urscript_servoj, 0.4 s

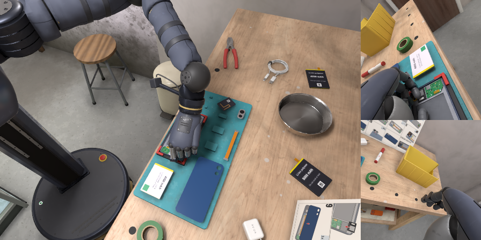R joints 124 17 -84 123 90 -95 105, 371 12 281, 0 0 -100, 100 0 0, 96, tips 15 -12 123, 21 106 124, 4 106 125, -13 107 122, -28 104 102. L joints 86 84 -104 99 120 -49 -61, 455 387 18, 1 -1 -100, -51 86 -1, 9, tips 18 -29 107, 18 -64 107, 6 -43 74, -10 -41 66, -21 -39 60. Torso joints 689. Base. Camera 700 217 616, -45 33 -83, 66 75 -6
servoj([2.1580, 0.3049, -1.4744, 2.1457, 1.5668, -1.6664, 1.8383]) # right
rq_move(0) # right
set_thumb([0.015, -0.012, 0.123]) # right
set_index([0.021, 0.106, 0.124]) # right
set_middle([0.004, 0.106, 0.125]) # right
set_ring([-0.013, 0.107, 0.122]) # right
set_little([-0.028, 0.104, 0.102]) # right
servoj([1.5090, 1.4637, -1.8088, 1.7364, 2.1020, -0.8524, -1.0569]) # left
rq_move(230) # left
set_thumb([0.018, -0.029, 0.107]) # left
set_index([0.018, -0.064, 0.107]) # left
set_middle([0.006, -0.043, 0.074]) # left
set_ring([-0.010, -0.041, 0.066]) # left
set_little([-0.021, -0.039, 0.060]) # left
set_torso([0.689])
set_base([0.000, 0.000, 0.0000])

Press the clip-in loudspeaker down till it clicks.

servoj([2.1596, 0.3058, -1.4727, 2.1462, 1.5687, -1.6672, 1.8382]) # right
servoj([1.5389, 1.4816, -1.7756, 1.7618, 2.0665, -0.9114, -1.0003]) # left
rq_move(222) # left
set_thumb([0.018, -0.028, 0.107]) # left
set_index([0.017, -0.069, 0.111]) # left
set_middle([0.006, -0.044, 0.073]) # left
set_ring([-0.010, -0.041, 0.065]) # left
set_base([0.000, 0.000, -0.0002])
